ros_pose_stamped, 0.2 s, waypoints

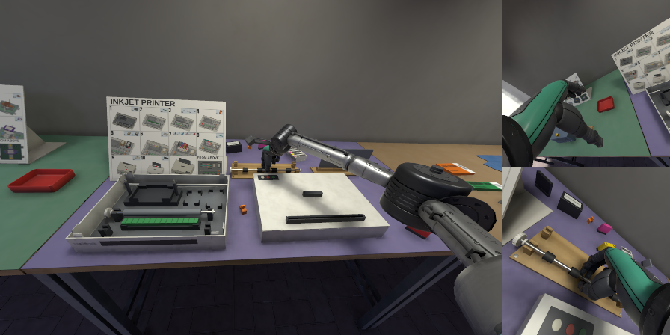R 713 -308 31, 2 1 -100, 97 -25 2, 12, tips 15 32 124, 24 60 125, 6 59 125, -10 40 66, -22 39 59. L 532 395 374, 34 1 -94, -94 -1 -34, 96, tips 15 12 123, 21 -106 124, 4 -106 125, -13 -107 122, -28 -104 102. Base. Camera 169 -30 440, 77 -30 -56, -32 -94 6
right_pose: {position: {x: 0.7128, y: -0.3079, z: 0.0305}, orientation: {x: 0.791, y: 0.612, z: 0.012, w: 0.001}}
right_gripper: {position: 0.0120}
right_thumb: {thumb_x: 0.0152, thumb_y: 0.0322, thumb_z: 0.1240}
right_index: {index_x: 0.0235, index_y: 0.0598, index_z: 0.1251}
right_middle: {middle_x: 0.0061, middle_y: 0.0588, middle_z: 0.1251}
right_ring: {ring_x: -0.0098, ring_y: 0.0399, ring_z: 0.0660}
right_little: {little_x: -0.0216, little_y: 0.0389, little_z: 0.0593}
left_pose: {position: {x: 0.5317, y: 0.3949, z: 0.3740}, orientation: {x: -0.701, y: 0.692, z: -0.120, w: 0.124}}
left_gripper: {position: 0.0960}
left_thumb: {thumb_x: 0.0151, thumb_y: 0.0120, thumb_z: 0.1231}
left_index: {index_x: 0.0211, index_y: -0.1057, index_z: 0.1242}
left_middle: {middle_x: 0.0040, middle_y: -0.1062, middle_z: 0.1253}
left_ring: {ring_x: -0.0125, ring_y: -0.1069, ring_z: 0.1216}
left_little: {little_x: -0.0281, little_y: -0.1044, little_z: 0.1022}
base: {forward: 0.0000, left: 0.0000, turn_left: 0.000}

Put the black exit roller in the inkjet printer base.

right_gripper: {position: 0.0057}
right_thumb: {thumb_x: 0.0152, thumb_y: 0.0352, thumb_z: 0.1239}
right_index: {index_x: 0.0235, index_y: 0.0558, index_z: 0.1251}
right_middle: {middle_x: 0.0061, middle_y: 0.0538, middle_z: 0.1251}
right_ring: {ring_x: -0.0099, ring_y: 0.0401, ring_z: 0.0654}
right_little: {little_x: -0.0209, little_y: 0.0395, little_z: 0.0595}
left_pose: {position: {x: 0.5317, y: 0.3950, z: 0.3740}, orientation: {x: -0.701, y: 0.692, z: -0.120, w: 0.124}}
base: {forward: -0.0001, left: 0.0000, turn_left: 0.000}
